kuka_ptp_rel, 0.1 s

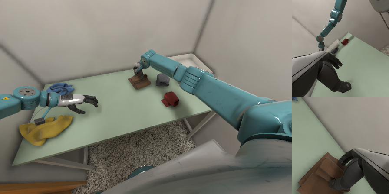R joints 70 17 -60 43 48 -49 16, 701 -202 850, 0 0 -100, 99 15 0, 61, tips 15 9 124, 21 85 125, 4 84 125. L joints 94 41 -116 80 -25 39 90, 517 138 888, 3 -25 -97, -8 96 -25, 58, tips 15 -10 125, 21 -84 126, 4 -83 125. Torso joints 308. Base. Head -22 52. Camera 138 -28 1357, 57 -23 -79, -38 -93 0

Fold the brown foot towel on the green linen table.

R: PTP_REL {A1 0.11, A2 -0.12, A3 0.03, A4 -0.17, A5 0.01, A6 -0.13, A7 0.06}
R: GRIP(60.6)
R: SET_index({index_x -0.1, index_y -0.9, index_z 0.3})
L: PTP_REL {A1 -0.03, A2 0.01, A3 0.02, A4 -0.05, A5 0.02, A6 0.04, A7 -0.04}
L: GRIP(58.5)
